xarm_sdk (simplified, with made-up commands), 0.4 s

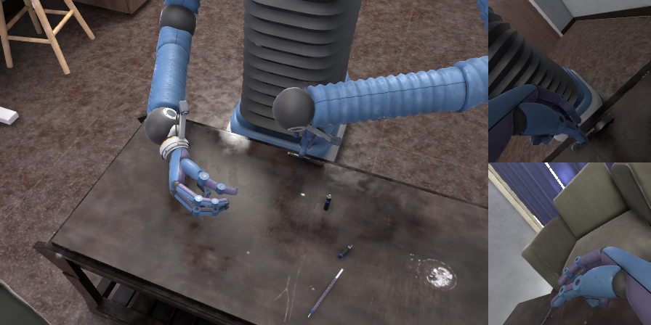R 786 59 146, 8 99 -12, 100 -8 0, 19, tips 15 24 144, 23 58 142, 6 58 142, -9 32 70. L 506 152 37, 0 0 -100, 100 -3 0, 18, tips 15 -25 144, 23 -58 142, 6 -58 142, -9 -32 70. Camera 1203 262 807, -59 -23 -77, -37 93 0
right.set_servo_cartesian([785.7, 59.3, 145.6, -177.9, -82.9, 83.1])
right.set_gripper_position(139)
right.move_thumb(15.0, 24.2, 144.4)
right.move_index(23.4, 58.3, 142.3)
right.move_middle(5.9, 58.1, 142.3)
right.move_ring(-8.5, 31.6, 70.3)
left.set_servo_cartesian([505.8, 152.4, 37.1, 179.9, -0.1, 88.3])
left.set_gripper_position(128)
left.move_thumb(15.1, -25.4, 144.3)
left.move_index(23.3, -57.5, 141.8)
left.move_middle(6.1, -58.3, 141.9)
left.move_ring(-8.5, -31.6, 70.3)

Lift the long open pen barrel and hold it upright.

right.set_servo_cartesian([786.1, 59.8, 145.5, -178.0, -82.9, 83.2])
right.set_gripper_position(140)
right.move_thumb(15.2, 24.2, 144.4)
right.move_index(23.3, 58.2, 142.3)
right.move_middle(5.9, 58.3, 142.4)
right.move_ring(-8.5, 31.9, 70.4)
left.set_servo_cartesian([510.8, 152.6, 22.4, 179.9, -0.1, 88.3])
left.move_thumb(15.1, -25.8, 144.4)
left.move_index(23.7, -58.3, 141.6)
left.move_middle(6.0, -58.4, 141.9)
left.move_ring(-8.5, -31.9, 70.4)
